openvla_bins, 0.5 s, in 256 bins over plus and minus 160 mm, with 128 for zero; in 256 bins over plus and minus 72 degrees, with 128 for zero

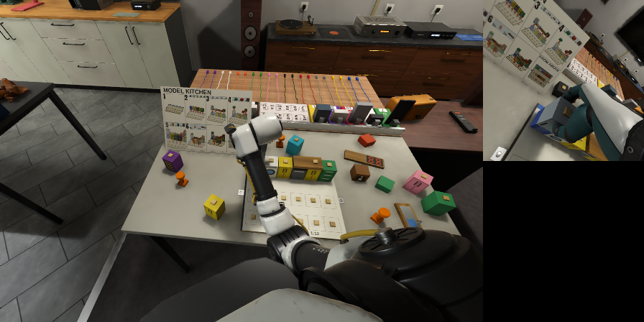R 61 -43 741, 0 64 77, 9 -77 63, 45, tips 15 18 124, 23 78 125, 6 78 125, -10 42 56, -22 42 51. Base. Head -24 50. Camera 695, 0 -64 -77

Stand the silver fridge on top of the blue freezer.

128 126 126 128 128 128 139 126 98 136 128 146 131 128 145 132 128 128 128 128 128 128 128 128 128 128 128
